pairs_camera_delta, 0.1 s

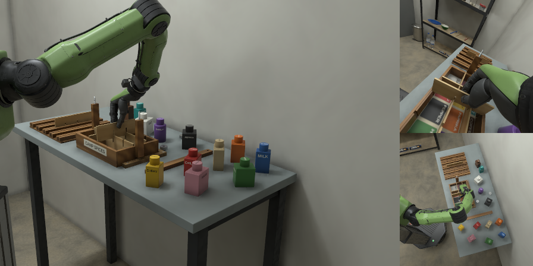R -290 -31 1503, -16 97 19, -71 -24 66, 0, tips 15 39 124, 23 52 125, 6 53 125, -10 44 55. Base. Camera 557, 4 -95 -32

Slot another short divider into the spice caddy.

position x=+0 y=+1 z=-1 rotation rx=+0.0 ry=-0.1 rz=+0.0 thumb thumb_x=+1 thumb_y=+16 thumb_z=-6 index index_x=-2 index_y=-10 index_z=-4 middle middle_x=+0 middle_y=-6 middle_z=-3 ring ring_x=+0 ring_y=+0 ring_z=+0 | base forward=+0 left=+0 turn_left=+0.0
